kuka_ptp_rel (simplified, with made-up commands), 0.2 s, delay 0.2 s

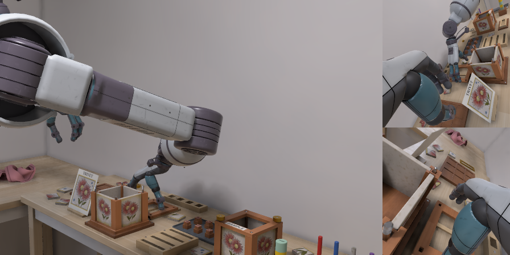R joints 79 10 -99 73 101 -43 -44, 623 223 46, 0 0 -100, -10 99 0, 119, tips 21 -26 145, 30 142 146, 6 143 147. L joints 133 111 -129 121 104 -51 -40, 434 474 270, 13 -12 -99, -71 68 -17, 36, tips 22 -30 153, 34 -86 155, 9 -86 154. Torso joints 561. Base. Camera -369 -1225 652, 63 76 -18, 77 -64 2

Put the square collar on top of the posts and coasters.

R: PTP_REL {A1 -0.46, A2 -0.36, A3 -0.51, A4 -1.02, A5 0.64, A6 0.55, A7 -1.07}
L: GRIP(36.4)
